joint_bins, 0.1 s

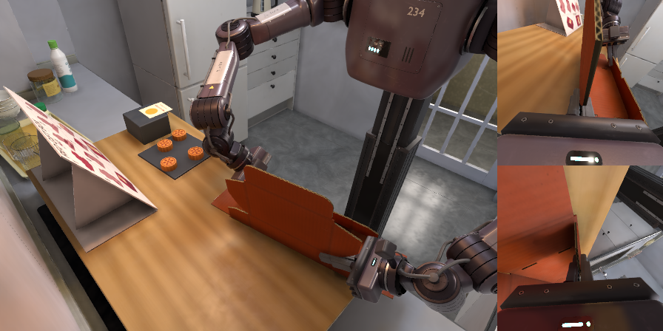R joints 71 31 -90 68 -74 35 33, 461 -68 124, -41 60 -69, -91 -19 38, 2. L joints 81 50 -125 77 8 49 -104, 548 148 141, 10 -91 -41, -97 -19 18, 2. Torso joints 864. Camera 938 313 711, -54 -55 -64, -71 70 -1

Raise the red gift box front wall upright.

119 147 135 157 148 109 125 0 128 128 128 127 128 128 128 0 128
